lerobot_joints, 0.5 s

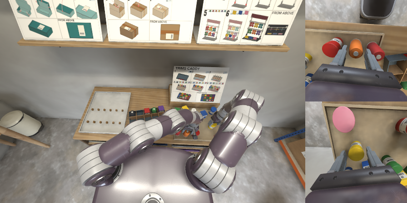R joints 37 65 24 67 0 24 -49, 417 -460 890, 0 0 -100, -21 98 0, 60. L joints -57 80 15 42 0 43 49, 346 -246 890, -1 1 -100, 13 99 1, 54. Torso joints 891. Base. Camera 15 -2 1755, 57 3 -82, 4 -100 0
{"right_j1.pos": 37.1, "right_j2.pos": 65.1, "right_j3.pos": 23.8, "right_j4.pos": 67.1, "right_j5.pos": -0.2, "right_j6.pos": 24.0, "right_j7.pos": -49.2, "right_grip.pos": 64, "left_j1.pos": -56.6, "left_j2.pos": 80.4, "left_j3.pos": 14.8, "left_j4.pos": 42.4, "left_j5.pos": 0.0, "left_j6.pos": 42.7, "left_j7.pos": 49.0, "left_grip.pos": 58, "t1.pos": 890.5, "forward.pos": 0.0, "left.pos": 0.0, "turn_left.pos": 0.0}

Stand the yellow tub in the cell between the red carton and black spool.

{"right_j1.pos": 37.1, "right_j2.pos": 65.3, "right_j3.pos": 23.8, "right_j4.pos": 67.0, "right_j5.pos": -0.1, "right_j6.pos": 24.1, "right_j7.pos": -49.2, "right_grip.pos": 35, "left_j1.pos": -56.6, "left_j2.pos": 80.7, "left_j3.pos": 14.6, "left_j4.pos": 42.1, "left_j5.pos": 0.0, "left_j6.pos": 43.0, "left_j7.pos": 49.0, "left_grip.pos": 32, "t1.pos": 890.5, "forward.pos": -0.1, "left.pos": 0.0, "turn_left.pos": 0.0}
